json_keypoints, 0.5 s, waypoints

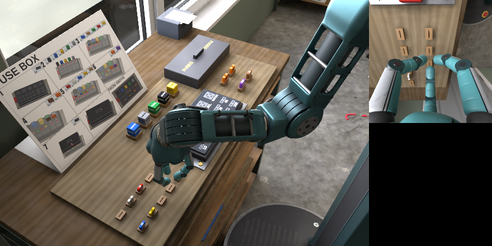R 400 193 80, 0 0 -100, -76 64 0, 15, tips 0 -16 153, 14 8 152, -14 8 152. Base. Camera 192 638 756, 25 -66 -71, -94 -35 -1
{"arm": {"points": [399.4, 193.0, 200.0, 413.0, 181.9, 80.0, 386.3, 204.4, 80.0], "thumb": [0.0, -16.0, 152.6], "index": [13.6, 7.9, 152.3], "middle": [-13.6, 7.8, 151.8]}, "base": [0.0, 0.0, 0.000]}

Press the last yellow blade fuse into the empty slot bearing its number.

{"arm": {"points": [417.0, 275.9, 167.5, 430.6, 265.3, 47.5, 403.9, 287.7, 47.5], "thumb": [0.0, -15.1, 151.8], "index": [13.9, 7.9, 152.4], "middle": [-13.7, 8.2, 151.9]}, "base": [-0.2, 0.0, 0.000]}
